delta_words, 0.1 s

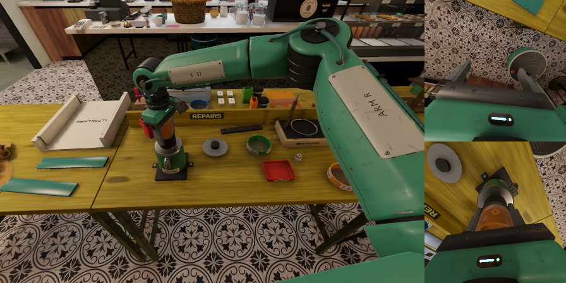R -153 415 456, 1 100 0, -38 1 -93, 58. L -615 302 139, 0 100 0, 99 0 17, 110. Base. Head -10 44. Camera 576, 0 70 72, 100 0 0

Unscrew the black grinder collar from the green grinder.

R left 2 up 6 tipnear 1 ccw 28 tipleft 1 close 6 L near 1 tipaway 0 E501500
